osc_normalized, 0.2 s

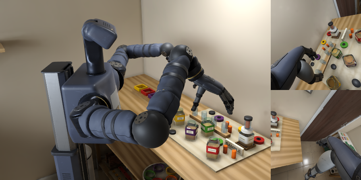R 487 -148 390, 0 0 -100, 100 0 0, 96, tips 15 -12 123, 21 106 124, 4 106 125, -13 107 122, -28 104 102. L 430 378 261, 0 0 -100, -100 -1 0, 52, tips 15 -14 124, 23 -82 125, 6 -82 125, -10 -40 65, -21 -39 59. Base. Camera 360 -1087 857, -13 91 -39, 99 12 -5

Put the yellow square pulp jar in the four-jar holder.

[0.000, 0.000, 0.000, 0.000, 0.000, 0.000, -1.00, 0.000, 0.000, 0.000, 0.000, 0.000, 0.000, 0.000, 0.000, 0.000, 0.000, 0.000, 0.000, 0.000, 0.000, 0.000, -0.133, 0.125, -0.251, 0.001, -0.001, 0.007, -0.26, 0.000, 0.031, 0.004, 0.000, -0.015, 0.003, 0.000, -0.017, 0.002, 0.000, 0.000, 0.000, 0.000, 0.000, 0.000, 0.000, 0.000, 0.000]
